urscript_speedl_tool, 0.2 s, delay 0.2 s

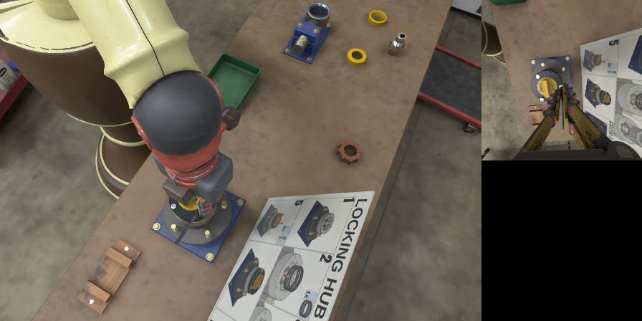R -57 536 160, 0 100 -1, 85 0 -52, 4. Camera 726, 1 91 40, 100 -1 0

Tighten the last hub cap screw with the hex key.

speedl(in_tool([0.005, 0.009, 0.001, 0.02, 0.01, -2.03]), a=5)
rq_move(255)
